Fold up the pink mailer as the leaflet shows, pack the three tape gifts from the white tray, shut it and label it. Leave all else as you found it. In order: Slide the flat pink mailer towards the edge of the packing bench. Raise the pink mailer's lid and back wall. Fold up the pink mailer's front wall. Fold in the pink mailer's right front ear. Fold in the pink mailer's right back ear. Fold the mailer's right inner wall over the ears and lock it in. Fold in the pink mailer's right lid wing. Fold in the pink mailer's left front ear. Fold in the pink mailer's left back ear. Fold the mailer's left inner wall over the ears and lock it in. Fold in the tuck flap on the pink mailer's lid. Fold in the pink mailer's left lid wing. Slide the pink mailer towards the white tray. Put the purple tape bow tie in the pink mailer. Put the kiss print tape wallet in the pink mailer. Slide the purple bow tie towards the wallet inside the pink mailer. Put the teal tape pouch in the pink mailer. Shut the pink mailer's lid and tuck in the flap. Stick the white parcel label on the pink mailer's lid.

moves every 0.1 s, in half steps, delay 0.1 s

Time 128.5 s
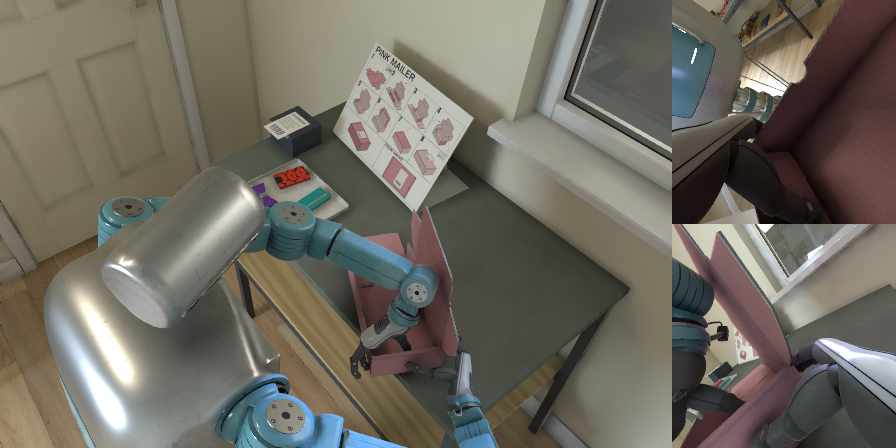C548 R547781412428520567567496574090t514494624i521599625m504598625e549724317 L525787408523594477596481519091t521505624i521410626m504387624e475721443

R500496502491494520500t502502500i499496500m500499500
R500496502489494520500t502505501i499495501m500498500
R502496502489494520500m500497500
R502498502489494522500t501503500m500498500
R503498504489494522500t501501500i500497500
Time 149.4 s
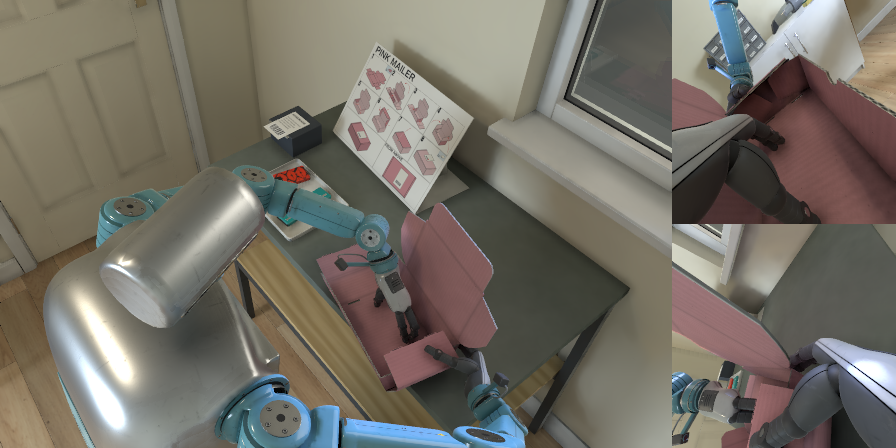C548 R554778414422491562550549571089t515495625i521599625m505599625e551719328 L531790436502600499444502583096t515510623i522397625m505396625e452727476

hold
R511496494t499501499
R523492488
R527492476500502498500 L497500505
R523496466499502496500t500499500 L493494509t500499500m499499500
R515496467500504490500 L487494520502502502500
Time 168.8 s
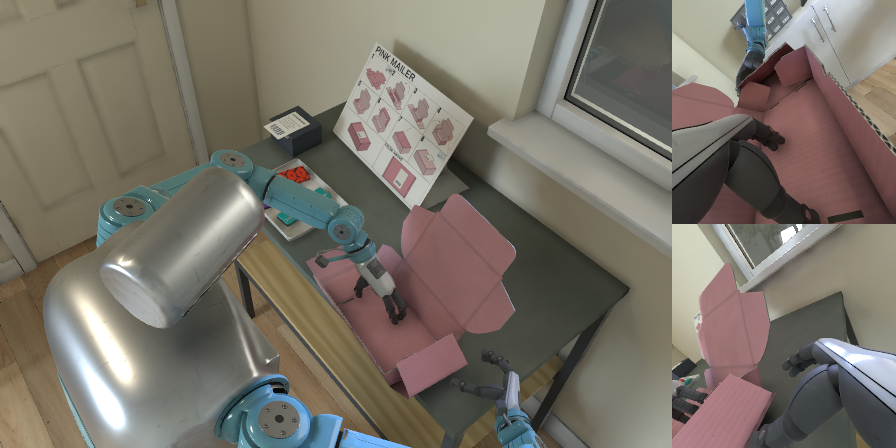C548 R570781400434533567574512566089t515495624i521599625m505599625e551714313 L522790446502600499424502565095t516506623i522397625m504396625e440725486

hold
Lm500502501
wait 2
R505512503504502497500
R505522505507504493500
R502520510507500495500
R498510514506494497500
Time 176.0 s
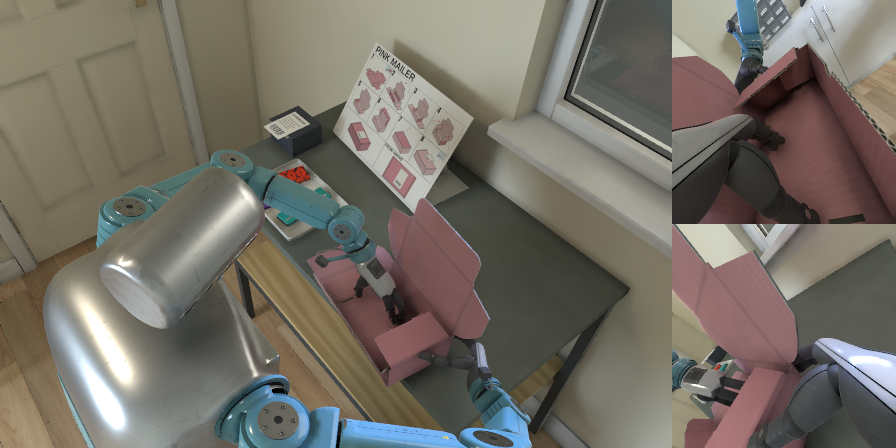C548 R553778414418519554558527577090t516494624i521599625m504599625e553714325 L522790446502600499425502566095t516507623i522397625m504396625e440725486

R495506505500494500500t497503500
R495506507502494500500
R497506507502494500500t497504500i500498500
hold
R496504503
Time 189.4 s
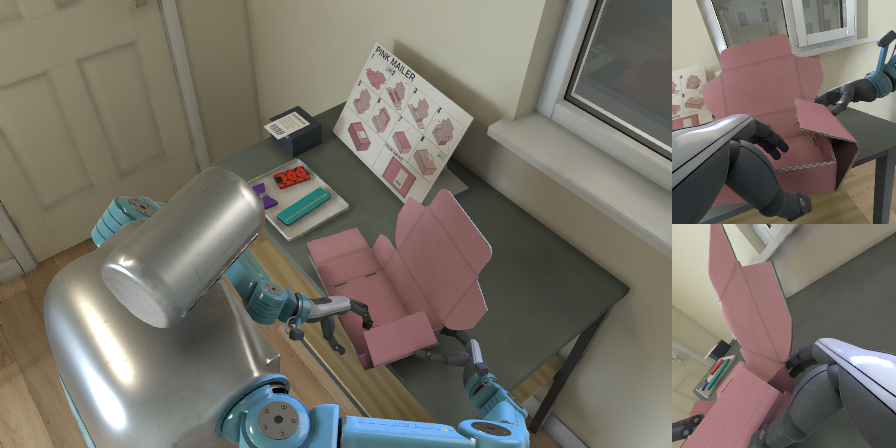C548 R550779416417519552555527579088t515495624i521599625m504598625e553714328 L508781419548583472426521436062t515492624i521414625m504415625e423752475

R498506498511502494500 L514498498504494499500
R498508498513504494500t500501500 L516498498506492499500e524504486
R496506499511504494500 L516500498506494501500
R492502499507502495500 L512500500
R490500498t500501501 L510500502
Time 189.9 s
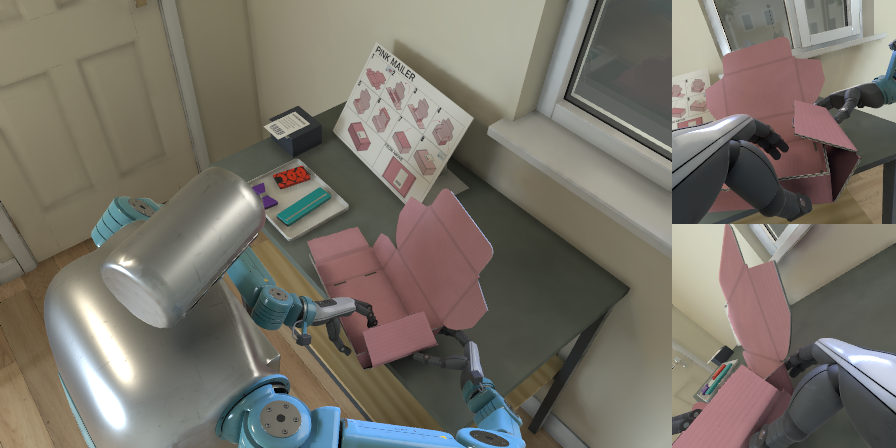C548 R550780416419518555558518579089t515495624i521599625m504598625e552718326 L512780419549584478429524434062t515492624i521414625m504415625e427753472

R490498498504500497500 L509498505
R489498496504500497500 L511498504
R489500496504500497500i500498501 L511498504
R490500498504500497500 L511500504t501498500
R488498498502500498500i500497501 L511500504498500500500
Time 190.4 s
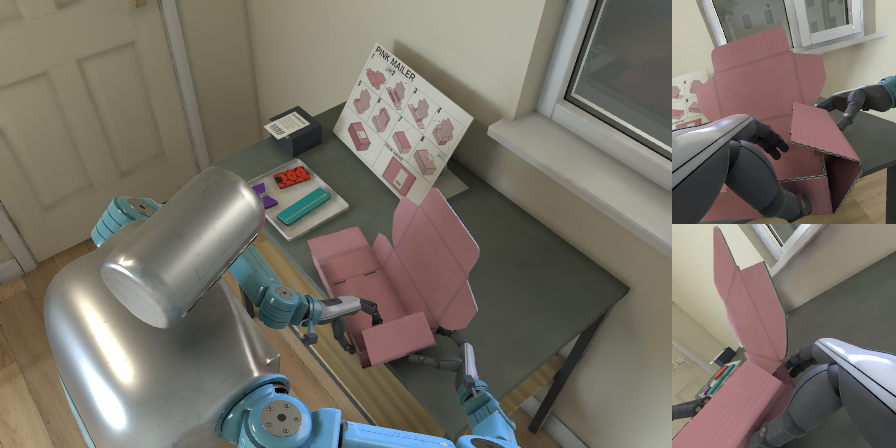C548 R547780415419519556559514580089t515495625i521600625m504598625e551719323 L514780420549584478429524434064t515493624i521414625m504415625e429752472

R488498498501500496500i500497501 L511500504
R488500498503500495500t501500499 L509498505t501497501
R490500498i500496500 L509498503t501496501
R493500497t501499499i500496500
Lt501495500
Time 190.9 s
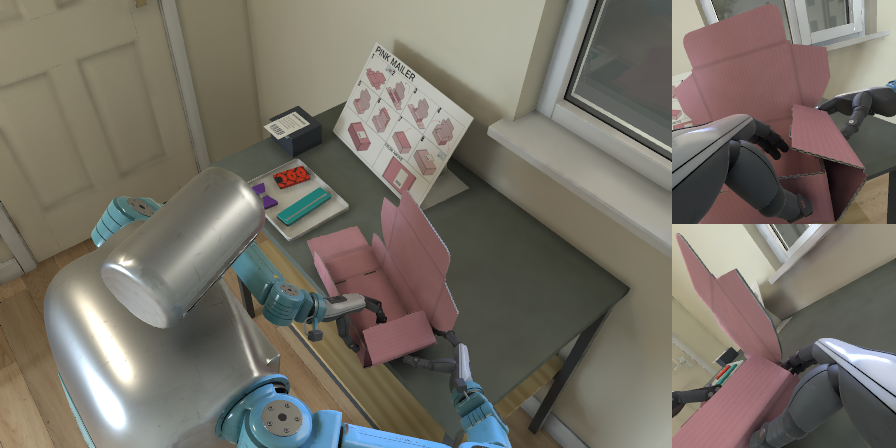C548 R544780414420520557559510580088t515496624i521599626m504598625e551719321 L516780421548584477429523434064t515494625i521414625m504415625e430752472

hold
Lt501495500
hold
Rt500500501 L500500500500500502500i500495500m500494500
Li499498501m501485500
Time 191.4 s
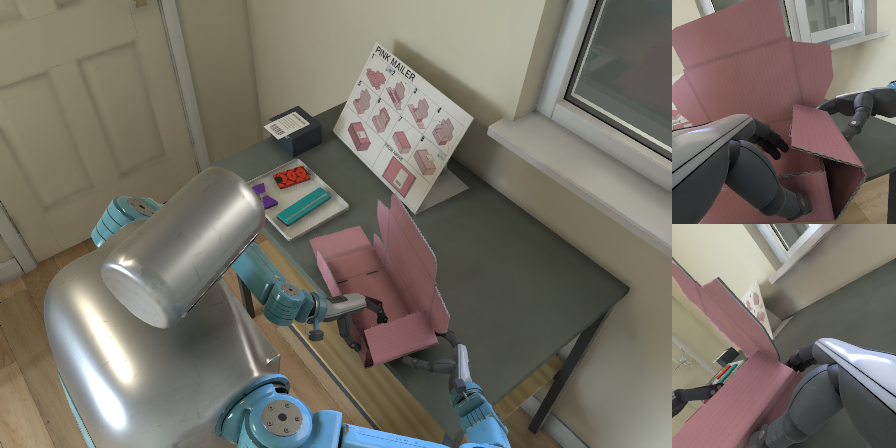C548 R544780414420520557559510580088t515495624i521598625m504599625e551719321 L517780421549584477429523434062t515492625i521414625m504415625e430752472

Ri499498501 L502500500i500488499m501485500
Rt500501500 Li500488499m500485499
Ri499498501 Li501488498m500486498
Li501492499m500488499
Li501493499m500491499
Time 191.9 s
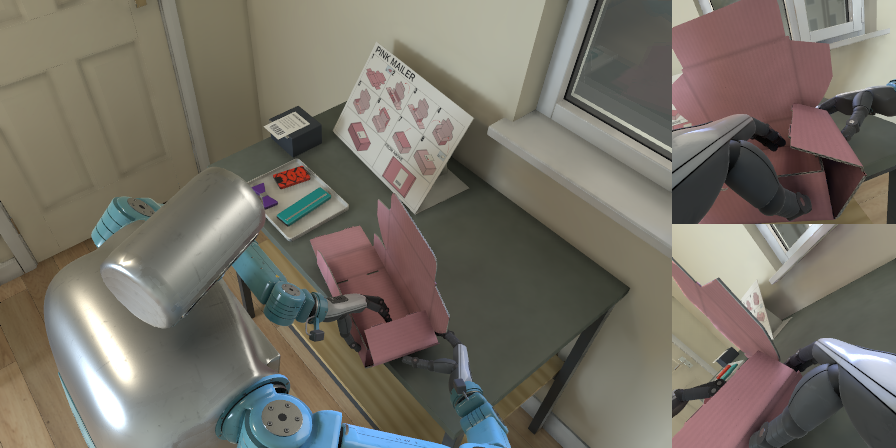C548 R544780414420520557559510580088t515495625i521598626m504599625e551719321 L517780421548585477428523434079t515491625i521400625m504395625e430751472

Li500494499m500494500
Ri500498500m500499500 Li500494498m500496500
Li500493497
Li500493498
hold
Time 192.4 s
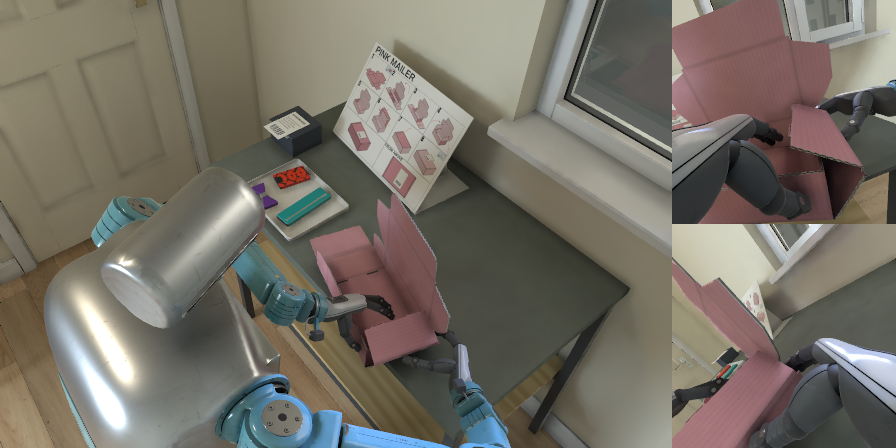C548 R544780414420520557559510580089t515495624i521598625m504599625e551719321 L517780421548585477428523434089t514491625i522390622m504384624e430751472

hold
Rt501504500m501498501
Rt502515501
Rt503518500
Rt504521499
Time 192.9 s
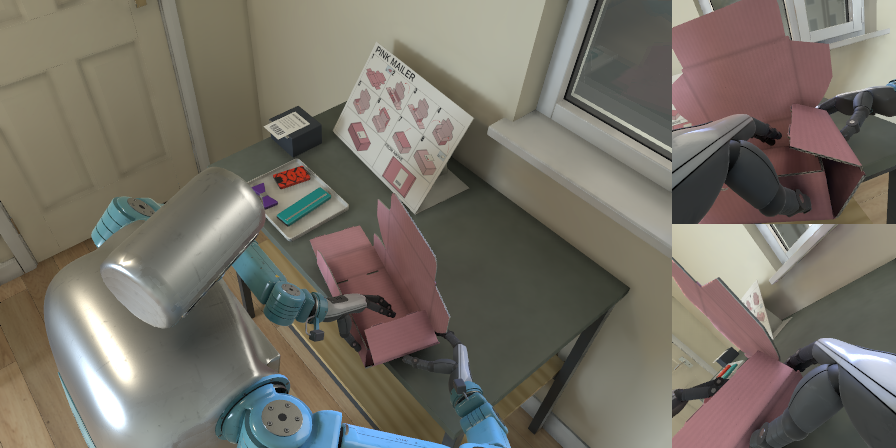C548 R544780414420520557559510580087t515497624i521598625m504599625e551719321 L517780421548585477428522434091t515491625i522387621m504384624e430751472

Rt504520497m500498500
Rt504518496
Rt503513497
hold
hold
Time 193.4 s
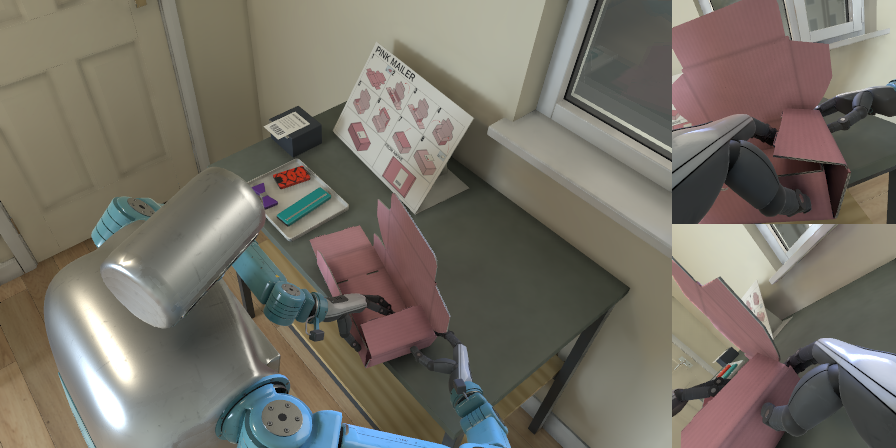C548 R544780414420520557559510580060t519524622i521598625m505599626e551719321 L517780421548585477428522434091t515491625i522387621m504384624e430751472

hold
R502500502 L500500502502494490500
R505500503 L500498502505490479500
R509500507500498500500 L503498504507488477500e490516485
R513500508 L507498505507488477500
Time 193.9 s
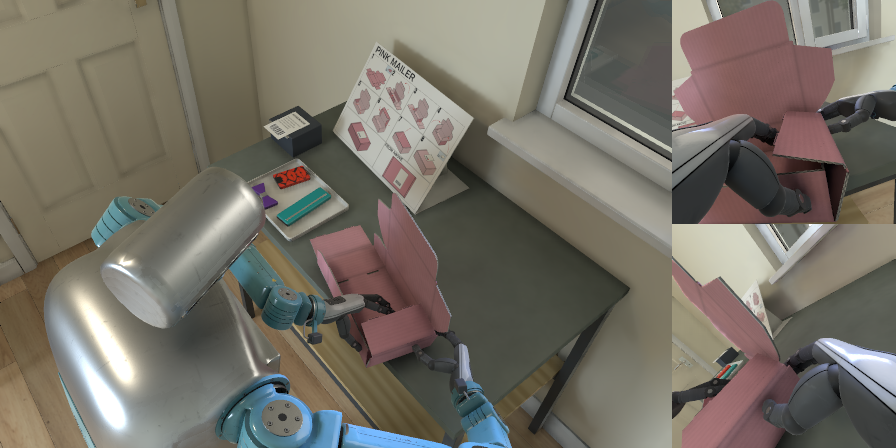C548 R545780414420520557559510580056t520527621i521599625m505599626e551719321 L517780421554582480433529432091t515491625i522387621m504384624e429753471

R518500509500498500500 L511498504504492475500
R519500507 L513498504504498475500
R519500507500498500500 L513498504507500477500
R515500508 L511500504507500477500
R509500509498506500500t497480503 L509500503504502475500e494504499
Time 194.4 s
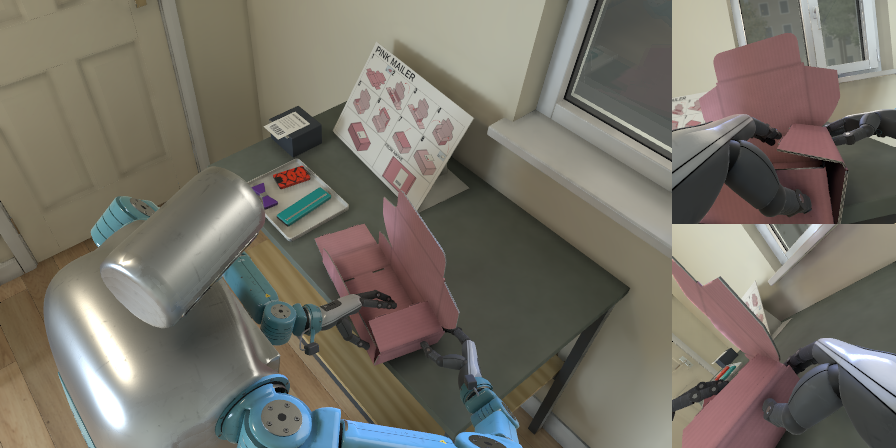C548 R549780416419520555558510581055t521528621i521598625m505599626e551720326 L520778422572569487444545431091t515491625i522387621m504384624e426756468

R503500506498514500500t496475503 L505498503505502477500
R497498505498518502500t495476502 L502498502
R492498503498518502500t495481499 L500500500501500496500
R492500503498518500500t496488499
R492500503498518500500t498496500
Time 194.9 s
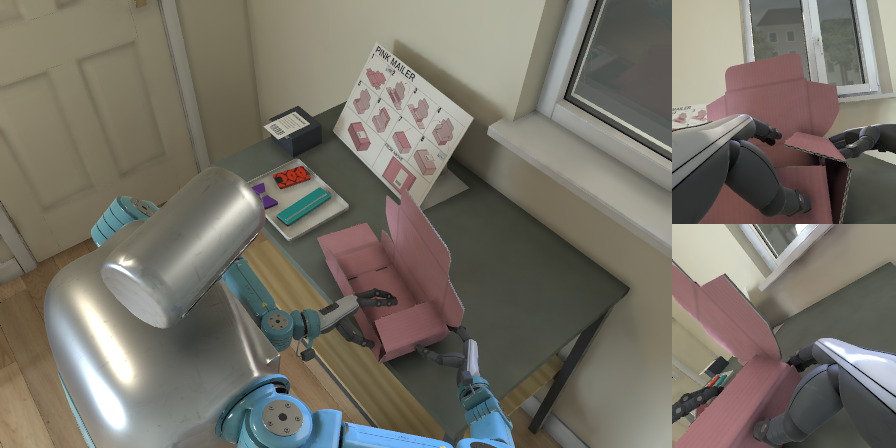C548 R551779418425520563565511575079t516505624i521598625m505598626e551720322 L521778423581558489451555433091t515491625i522387621m504384624e425757468

R492498503498518502500 L502500500
R492498503498518502500
R491500505498518500500
R490500503498516500500
R494500501498510500500 L504500499501506504500
